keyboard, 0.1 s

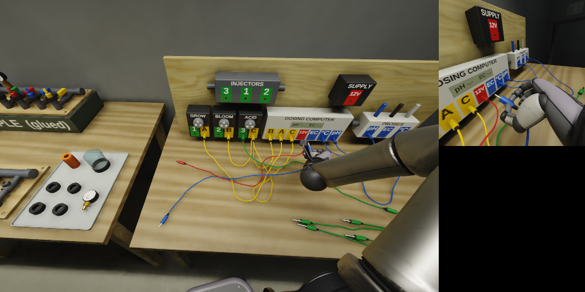R 328 487 413, -9 57 81, 99 -4 14, 1, tips 16 28 91, 15 47 92, 6 38 52, -8 37 46. Base. Head -12 48. Camera 603, 0 74 67, 100 0 0

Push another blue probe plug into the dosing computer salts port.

> d15 f10 k5 e2 j1 x1
